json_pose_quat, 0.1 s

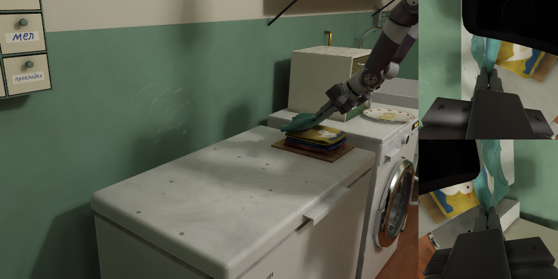R 509 -71 156, 70 -2 -72, 72 -1 70, 7. L 509 59 153, 69 -1 -72, -72 2 -69, 8. Base. Camera -66 1338 538, 61 -72 -33, -76 -65 0
{"right": {"position": [0.509, -0.071, 0.156], "rotation": [0.270, 0.661, 0.649, 0.261], "gripper": 0.007}, "left": {"position": [0.509, 0.059, 0.153], "rotation": [0.264, -0.648, 0.665, -0.263], "gripper": 0.008}, "base": [0.000, 0.000, 0.000]}

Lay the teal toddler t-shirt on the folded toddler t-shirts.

{"right": {"position": [0.496, -0.071, 0.137], "rotation": [0.287, 0.654, 0.641, 0.280]}, "left": {"position": [0.496, 0.059, 0.134], "rotation": [0.279, -0.641, 0.658, -0.280], "gripper": 0.007}}
